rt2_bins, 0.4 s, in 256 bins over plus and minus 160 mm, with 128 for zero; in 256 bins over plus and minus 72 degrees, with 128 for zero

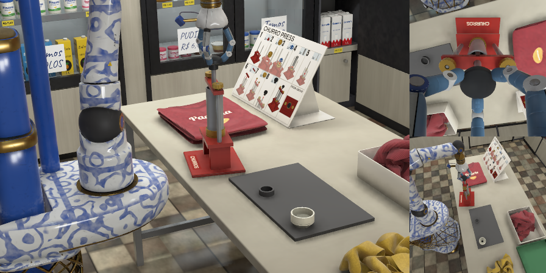R 434 163 330, 0 -1 -100, 67 74 0, 41, tips 0 -28 145, 25 14 145, -25 14 145. Camera -276 -1585 851, 33 87 -37, 93 -37 -4

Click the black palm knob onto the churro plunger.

0 127 128 118 128 128 128 178 128 108 137 154 143 143 102 142 142
